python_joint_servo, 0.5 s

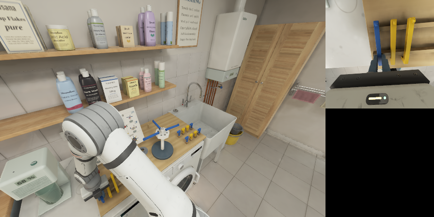R joints -42 34 120 0 25 28, 395 300 941, 0 0 -100, 26 -97 0, 11. Torso joints 604. Base. Camera 6 115 1658, 78 -34 -52, -40 -92 0
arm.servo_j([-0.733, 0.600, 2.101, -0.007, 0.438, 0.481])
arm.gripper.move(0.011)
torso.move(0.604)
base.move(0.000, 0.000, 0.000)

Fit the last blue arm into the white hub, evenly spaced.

arm.servo_j([-0.641, 0.420, 2.109, 0.016, 0.614, 0.841])
arm.gripper.move(0.000)
